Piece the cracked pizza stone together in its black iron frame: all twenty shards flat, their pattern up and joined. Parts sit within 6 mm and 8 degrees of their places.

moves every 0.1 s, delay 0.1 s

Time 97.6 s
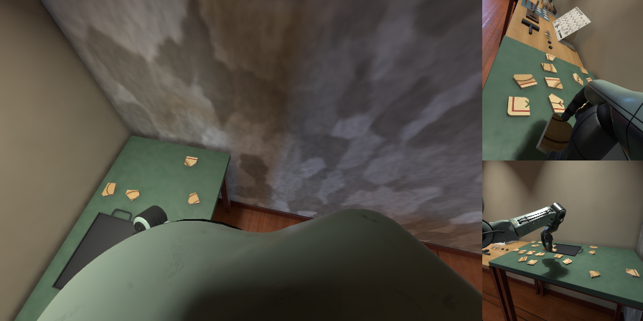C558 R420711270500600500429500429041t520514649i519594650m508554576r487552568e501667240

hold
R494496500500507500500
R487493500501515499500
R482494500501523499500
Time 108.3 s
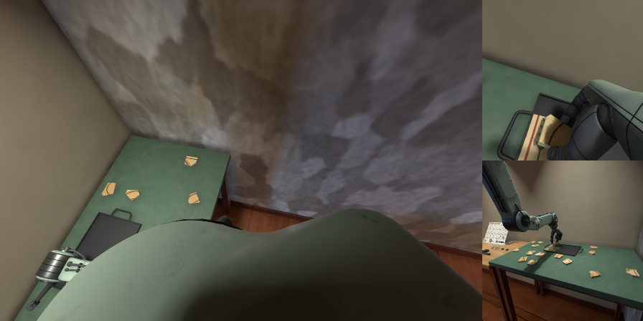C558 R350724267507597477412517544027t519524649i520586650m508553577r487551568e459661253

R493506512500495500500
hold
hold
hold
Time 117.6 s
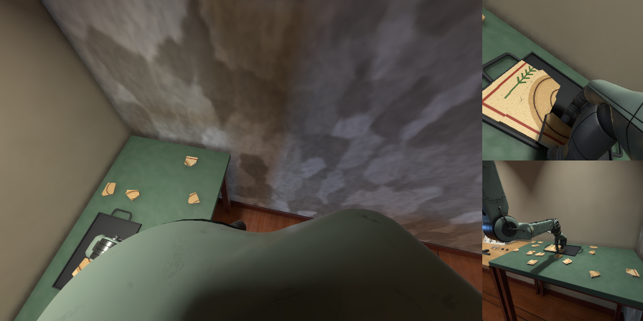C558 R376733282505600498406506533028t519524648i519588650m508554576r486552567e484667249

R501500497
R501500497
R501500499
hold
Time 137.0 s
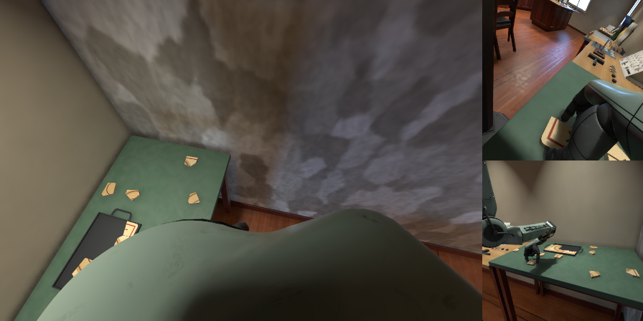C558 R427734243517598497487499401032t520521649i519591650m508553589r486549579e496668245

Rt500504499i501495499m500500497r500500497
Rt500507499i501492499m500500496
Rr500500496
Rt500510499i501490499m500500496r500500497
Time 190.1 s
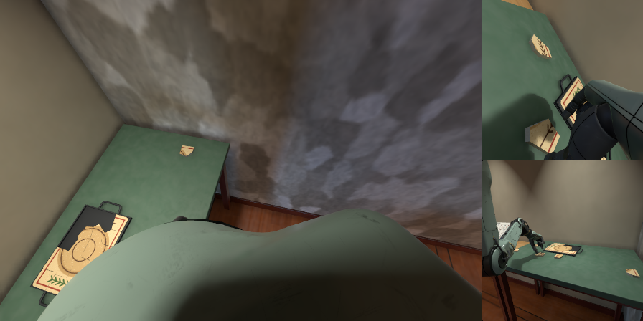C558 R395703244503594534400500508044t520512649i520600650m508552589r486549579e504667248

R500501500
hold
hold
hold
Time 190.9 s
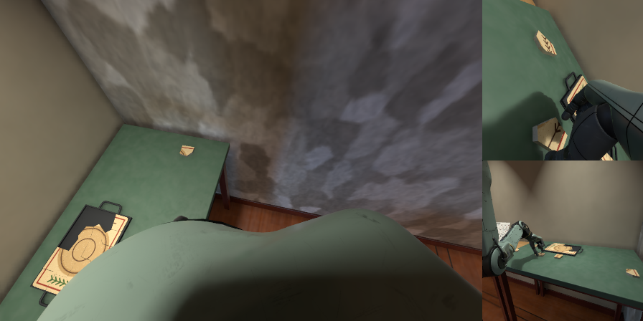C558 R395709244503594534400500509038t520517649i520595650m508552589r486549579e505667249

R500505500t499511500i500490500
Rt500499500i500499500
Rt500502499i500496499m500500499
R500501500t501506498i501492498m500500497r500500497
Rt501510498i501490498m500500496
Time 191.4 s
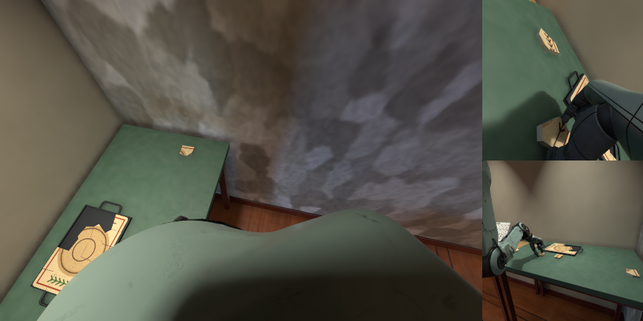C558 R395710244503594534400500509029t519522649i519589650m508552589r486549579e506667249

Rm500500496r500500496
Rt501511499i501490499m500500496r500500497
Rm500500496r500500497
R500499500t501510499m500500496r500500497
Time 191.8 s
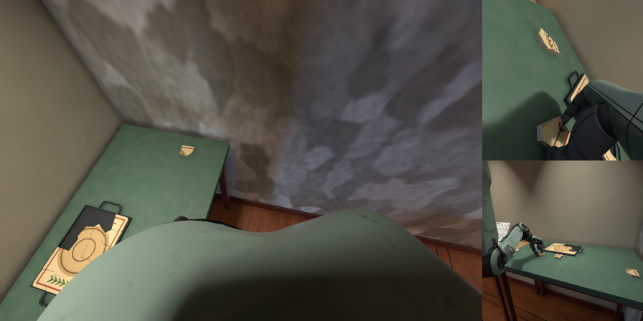C558 R395711244503594534400500509028t519523649i519588650m508553583r486549575e506667249

R500492500m500500496r500501497
R499484502
R496482510m500500497r500501497
R493484521
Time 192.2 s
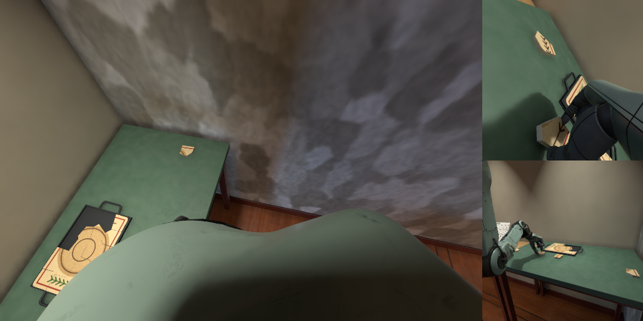C558 R394706245503594534400500509028t520523649i519588650m508553579r486550571e505667249

R488486534501501500500m500501498r500501497
R484489544501502500500
R482491551500502500500
R481492555500502500500
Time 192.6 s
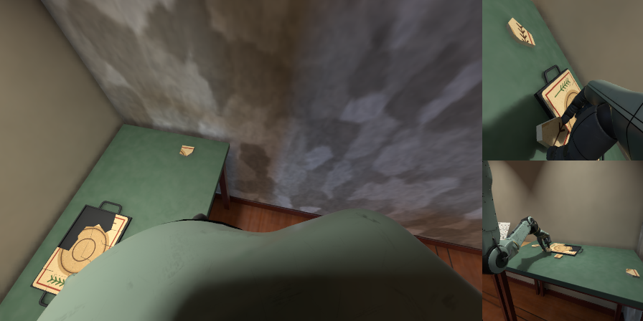C558 R388701261504594534401500510029t520523649i519588650m508553577r486551568e501668246

R480495556501502500500
R480497556501502500500
R480499557
R480502556501502501500
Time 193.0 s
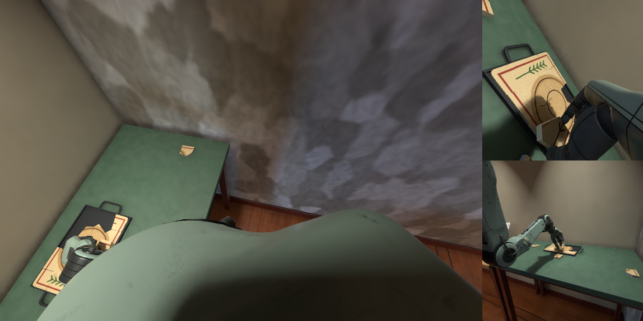C558 R380699286505594533401501513029t520523649i519588650m508554577r486551568e489668247

R481505552
R484507545501501501500
R488508533
R492509521501501500500
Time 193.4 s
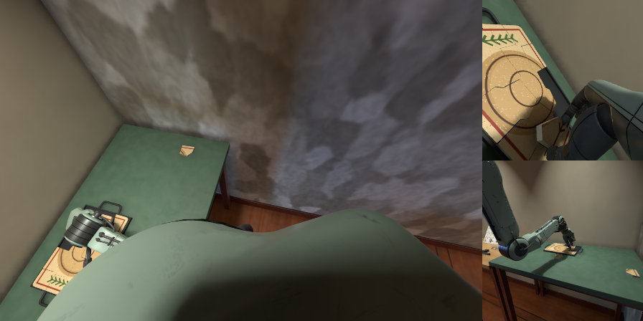C558 R372701308505594533401500515029t520523649i519588650m508554577r486551568e477666253

R496506510
R499503502
hold
R500500499
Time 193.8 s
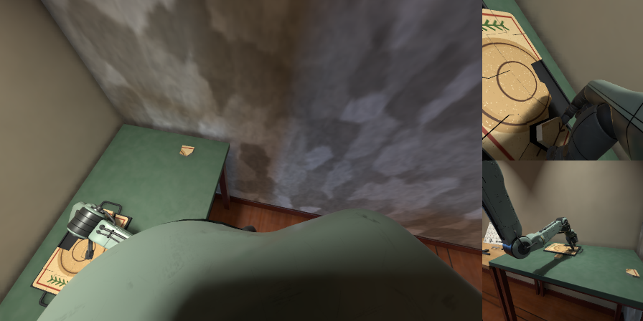C558 R370704312506594533401500516029t520523649i519588650m508554577r486551568e474665256

hold
hold
R500503500
R500506500
R500506500
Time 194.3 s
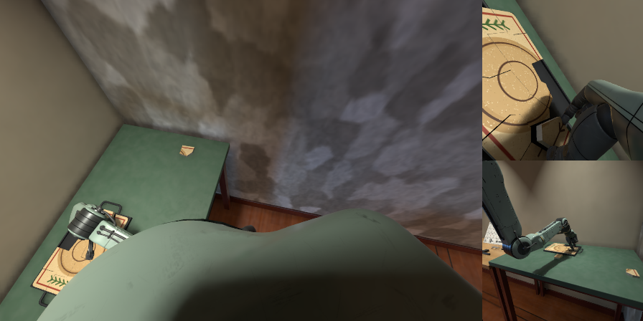C558 R370705312506594534401500516029t520523649i519588650m508554577r486551568e474665256

R500504500
R501503498
R501501497
R501500497
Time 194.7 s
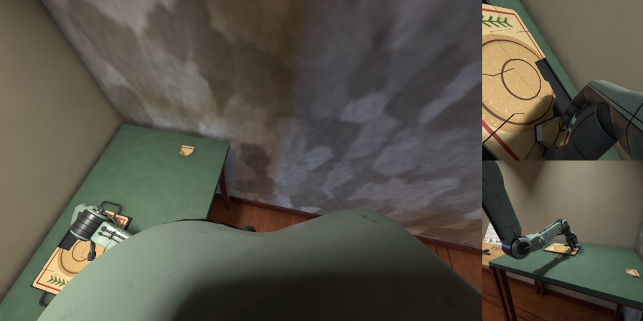C558 R370707311506594534401500516029t520523649i519588650m508554577r486551568e474665255

R501501497500499499500
R499502499499499494500
R496504500498500488500
R495504501498501488500
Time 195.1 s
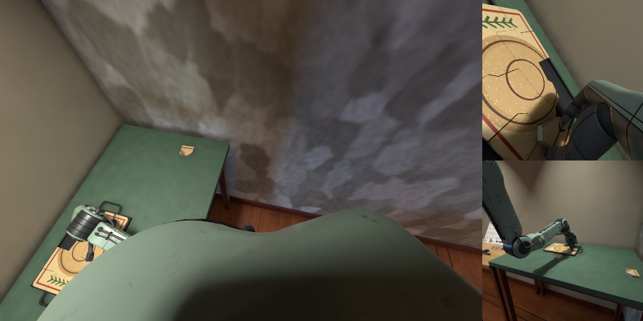C558 R370707311511594533401507515029t520523649i519588650m508554577r486551568e472665256

R497503501498500492500
hold
hold
hold
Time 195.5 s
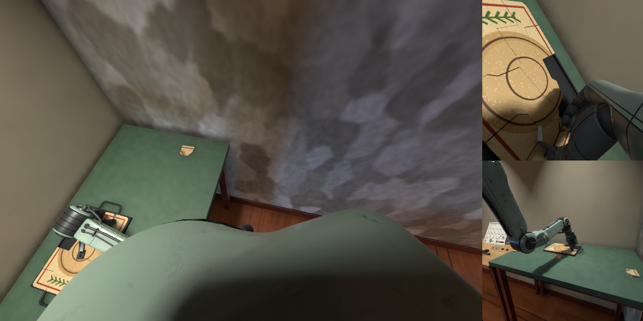C558 R370708311521593531403517515029t520523649i519588650m508554577r486551568e465663259

hold
Rt500505499i501495499
R500499500t500501500i500500501
R500497500t500499500i500501500
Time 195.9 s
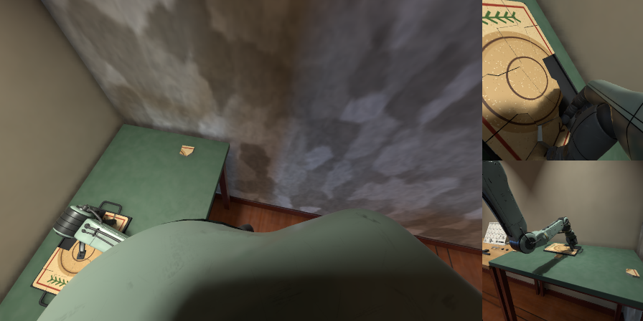C558 R370708311521593531403517515029t520522649i519588650m508554577r486551568e465663259

R500495500
R500491500t500499500i500501499m500500501r500500501
R501488499t500496500i500505500m500499506r500498505
R506485494497501501500t500493500i500508500m500498509r500499506
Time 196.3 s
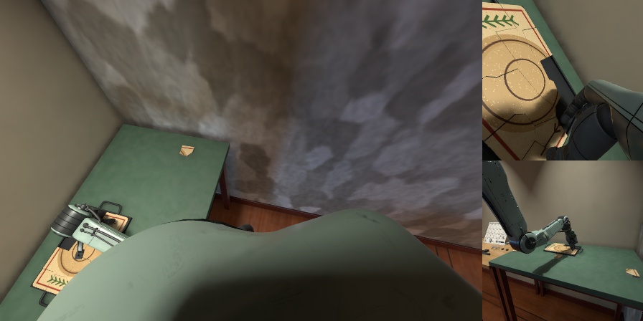C558 R370705311521593531402517515031t520521649i519589650m508553577r486551569e465663259

R514484488493502503500t500493500i500508500m500499509r500499507
R524485481489502505500m500500506r500499506
R531488475486503507500m500501504r500499505
R537493471483504509500
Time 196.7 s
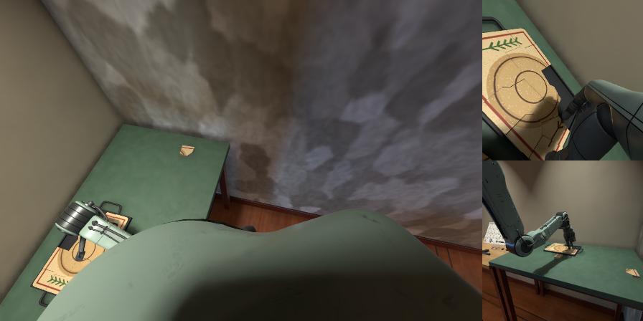C558 R378699304515597519402512515041t519514649i519598650m508552588r486549577e471664257

R539499469481504509500
R537505470482504509500r500500501
R532509474485503508500
R523511481489502505500
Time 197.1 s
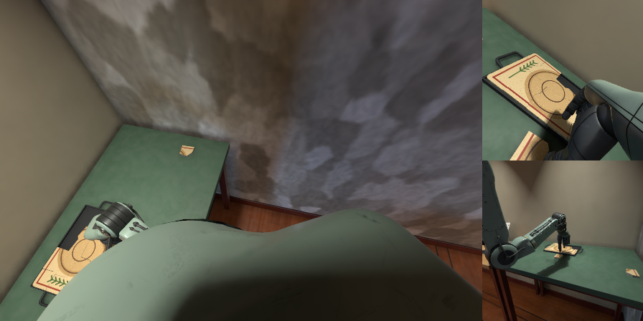C558 R393699289501600493402502519042t520514649i519598650m508553589r486548579e489668249

R514513488492502503500
R506509494
hold
hold
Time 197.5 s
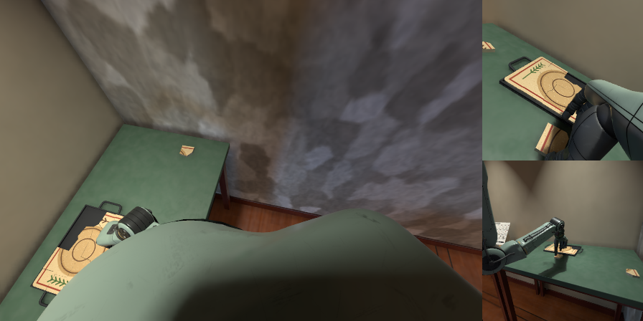C558 R399703284496599483402500521043t520514649i519598650m508553589r486548580e499668243

hold
hold
R500511500
R500521501
R500519500
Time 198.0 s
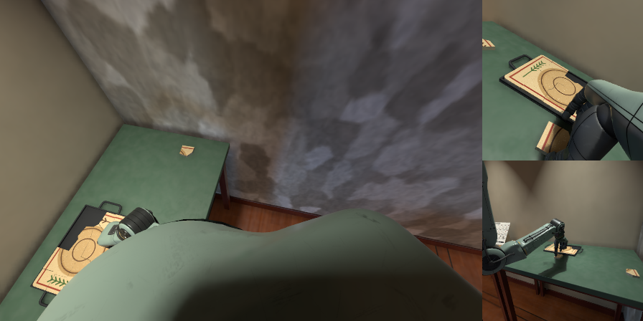C558 R398706284497599483402500521043t520514649i519598650m508553589r486548580e499668243

R501511500
R501505500
hold
hold
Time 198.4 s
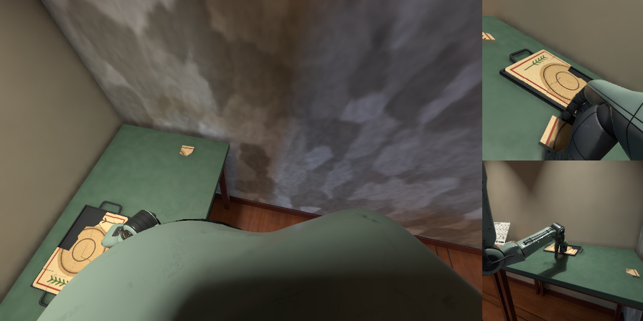C558 R399711284497599483402500521043t520514649i519598650m508553589r486548580e499668242

Rt500502500i500498500
Rt500505500i500495500
Rt500509500i500491500
Rt500511500i500490500
Rt500502500i500498500
Rt500504499i501495499m500500498r500500498
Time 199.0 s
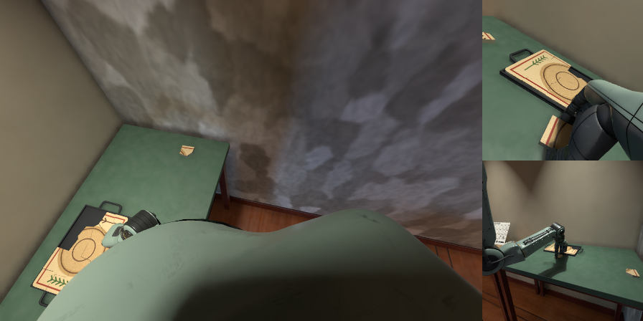C558 R399711284497599483402500521032t520520649i519591650m508553589r486548580e500668242

Rt501508499i502491499m500500496r500500496
hold
Rt501511499i501490499m500500496r500500496
Ri501490499m500500496r500500497
Rm500500496r500500497
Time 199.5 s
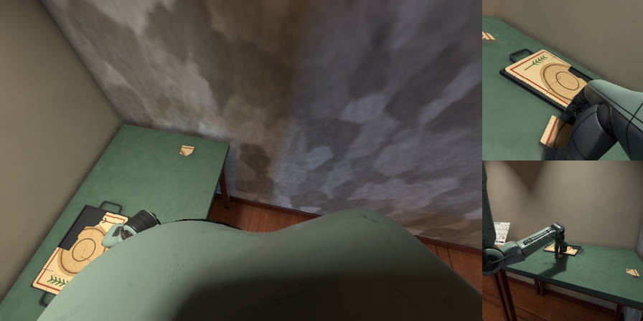C558 R399711284497599483402500521031t520521649i520590650m508553585r486548575e500668242

Rm500500496r500501497
hold
R500499500m500500497r500501497
R500492500m500500497r500501497
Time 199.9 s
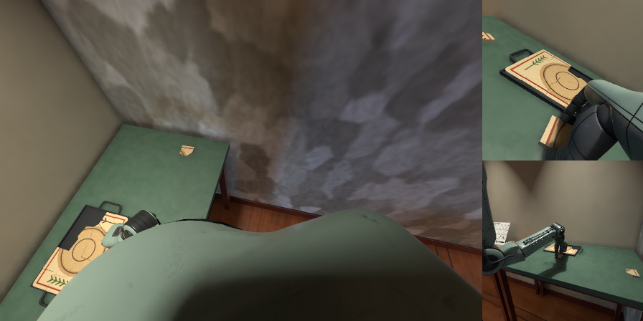C558 R399711284497599483402500521031t520521649i520590650m508553580r486549572e500668242

R498484500
R492483501500506500500i501489498m500501498r500501498
R485485503499513500500
R476487504500519500500
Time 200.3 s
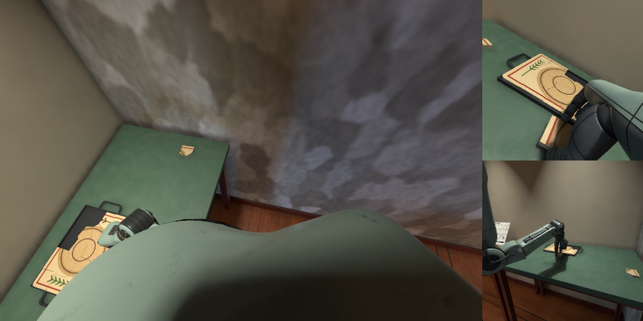C558 R397705285496599484403500525031t520521649i520590650m508553577r486550568e499668243

R470489505500523500500
R468492504500525500500
R467493504501527500500
R466495504501527500500
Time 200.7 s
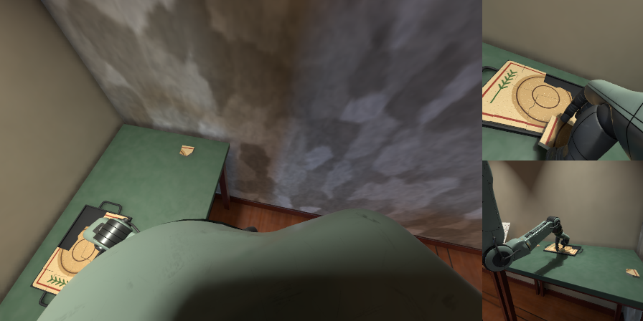C558 R385701287491598485417501556032t520521649i520590650m508554576r486551568e492668247

R466496505500528501500
R464497505500529501500
R462498505500530500500
R461499505501531500500
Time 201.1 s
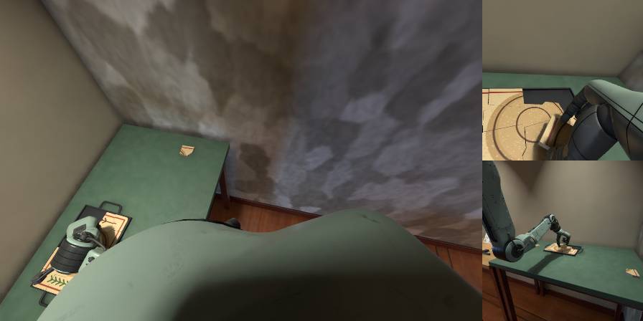C558 R369699289485598490448501586032t520521649i520590650m508554576r486551568e477666250

R463501505501529500500
R466502504500527500500
R470503504500524500500
R473504504500521500500
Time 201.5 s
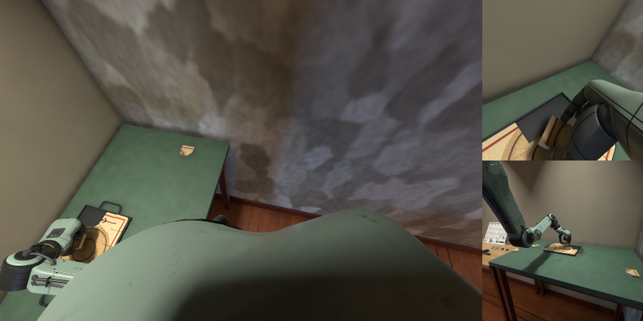C558 R353700292483598498491501600032t520521649i520590650m508554576r486551568e453659251

R477505503500519500500
R481507502500515500500
R487508502500511500500
R494504501
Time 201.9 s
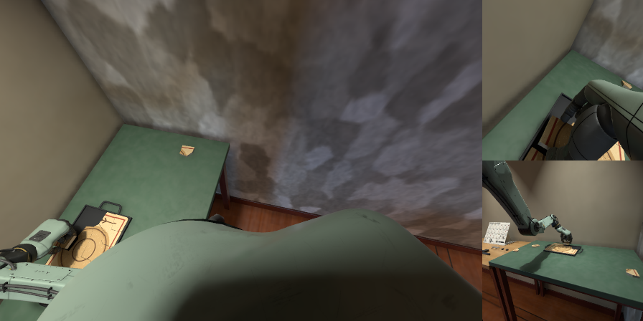C558 R342702293483599503521500598032t520521649i520590650m508554576r486551568e435648252

R499500500500501500500
hold
hold
hold
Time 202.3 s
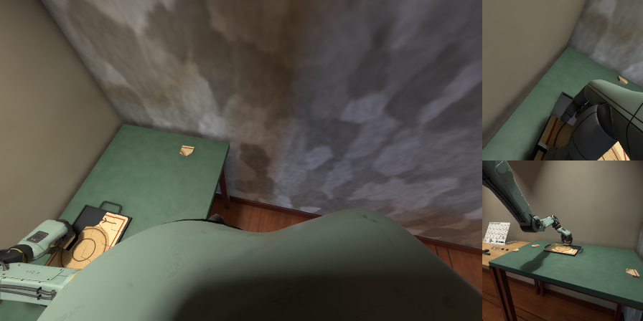C558 R340704293484599504525500597032t520521649i520590650m508554576r486551568e431646252

R500503500
R500506500
R501506500
R501504500
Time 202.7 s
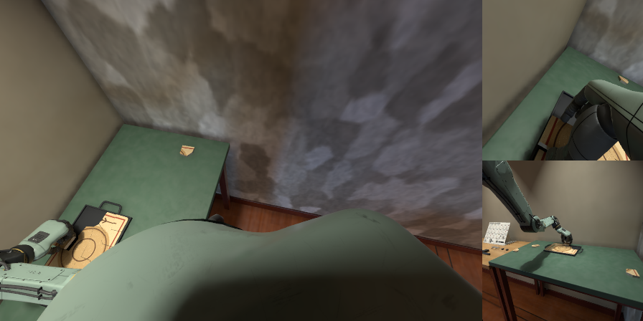C558 R340705293484599504525500597032t520521649i520590650m508554576r486551568e432646252

R502503499
R502502498
R503500497t502511499i501490499r500501499
R503500497499500500500
